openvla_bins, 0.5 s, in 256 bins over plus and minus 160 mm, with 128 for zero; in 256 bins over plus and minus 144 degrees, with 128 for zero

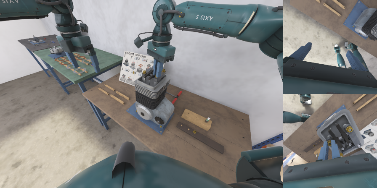R 71 -93 423, 0 73 68, -49 -59 64, 11. L -244 -119 416, 0 73 68, 94 23 -25, 110. Base. Head -7 43. Camera 582, 0 -73 -68

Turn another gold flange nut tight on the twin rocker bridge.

128 128 128 128 170 167 17 128 128 128 128 128 128 255 128 128 128 128 128
